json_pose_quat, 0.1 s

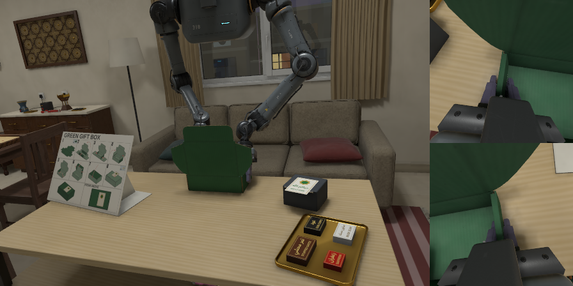R 341 -64 22, 54 -1 -84, -2 -100 0, 13. L 348 158 37, 58 7 -81, -3 -99 -10, 24. Base. Camera 1462 448 545, -90 -32 -29, -31 95 -10
{"right": {"position": [0.341, -0.064, 0.022], "rotation": [0.002, 0.959, -0.009, 0.284], "gripper": 0.013}, "left": {"position": [0.348, 0.158, 0.037], "rotation": [0.045, -0.951, 0.029, -0.303], "gripper": 0.024}, "base": [0.000, 0.000, 0.000]}

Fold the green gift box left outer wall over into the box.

{"right": {"position": [0.341, -0.066, 0.022], "rotation": [0.006, 0.958, -0.009, 0.288], "gripper": 0.004}, "left": {"position": [0.349, 0.160, 0.036], "rotation": [0.064, -0.951, 0.031, -0.301], "gripper": 0.014}}
